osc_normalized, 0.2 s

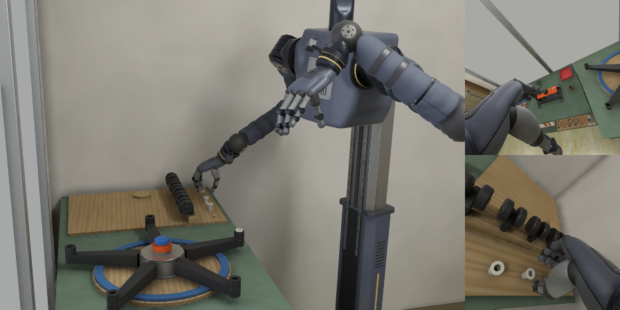R 221 -510 75, -2 -16 -99, 79 -61 8, 34, tips 15 23 124, 21 71 126, 4 72 125, -13 72 122, -28 74 109. L 439 330 509, 0 0 -100, -100 0 0, 96, tips 15 12 123, 21 -106 124, 4 -106 125, -13 -107 122, -28 -104 102. Base. Camera 1241 1353 796, -50 -82 -27, -86 52 2

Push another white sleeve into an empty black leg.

[-0.001, 0.000, -0.103, 0.000, 0.000, 0.000, 0.30, 0.000, 0.000, 0.000, 0.000, 0.000, 0.000, 0.000, 0.000, 0.000, 0.000, 0.000, 0.000, 0.000, 0.000, 0.000, 0.000, 0.000, 0.000, 0.000, 0.000, 0.000, -1.00, 0.000, 0.000, 0.000, 0.000, 0.000, 0.000, 0.000, 0.000, 0.000, 0.000, 0.000, 0.000, 0.000, 0.000, 0.000, 0.000, 0.000, 0.000]
